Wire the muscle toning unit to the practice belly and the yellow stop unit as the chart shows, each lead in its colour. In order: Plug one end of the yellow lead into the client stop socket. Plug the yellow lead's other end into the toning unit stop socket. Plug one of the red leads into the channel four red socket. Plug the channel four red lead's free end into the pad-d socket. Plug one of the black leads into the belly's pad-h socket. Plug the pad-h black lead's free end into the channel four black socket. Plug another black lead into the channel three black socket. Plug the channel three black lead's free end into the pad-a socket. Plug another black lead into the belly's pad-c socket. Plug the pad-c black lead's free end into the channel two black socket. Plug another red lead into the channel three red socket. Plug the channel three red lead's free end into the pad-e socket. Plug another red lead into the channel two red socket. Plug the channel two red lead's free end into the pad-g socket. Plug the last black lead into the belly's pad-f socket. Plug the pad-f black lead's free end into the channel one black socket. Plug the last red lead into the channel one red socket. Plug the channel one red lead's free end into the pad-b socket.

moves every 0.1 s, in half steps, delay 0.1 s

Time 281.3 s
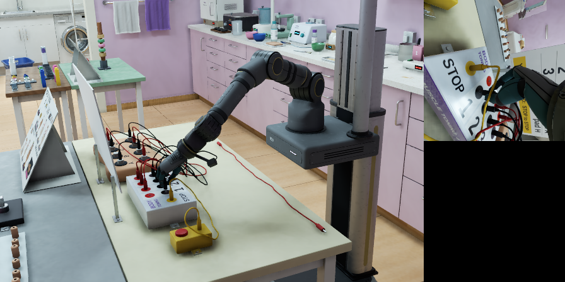C519 R463650582473588539416498446001t513530605i513549606m506538554e544574633

Rt501514495i502485495m500500499
hold
hold
R500506502t502521491i504479490
R502510502t503528487i506472485
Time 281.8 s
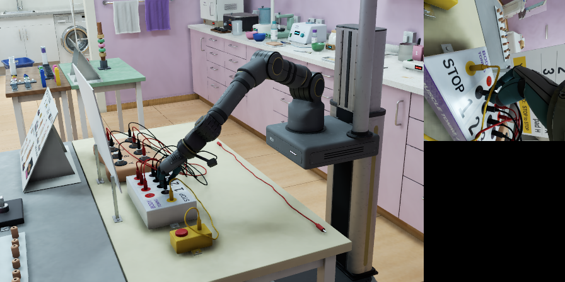C519 R463650582473588539416498446000t513530605i513549606m506538553e544574633

R502512502498500502500t503529486i506472485
R502512502498500504500i506472485
R500510504498500504500
R500506504498500504500
R500508504
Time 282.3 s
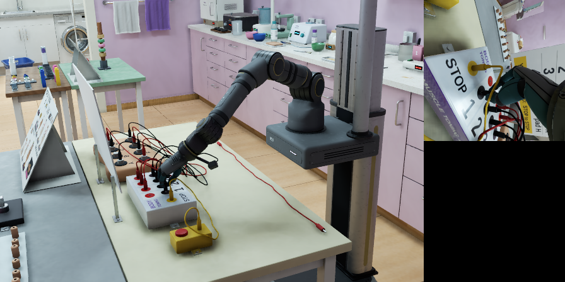C519 R463651582471588538416495446000t512531605i513549606m506538553e544573632

R500508504498500502500
R500512504496500504500
R502518504496500508500e506500494
R502522506494500510500
R502524506494500510500
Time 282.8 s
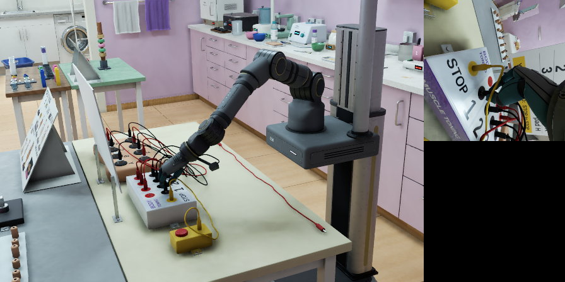C519 R463652582467588535416490446000t510531604i513549606m506538553e546573631

R502526506
R500524506
hold
hold
R498506508502502496500
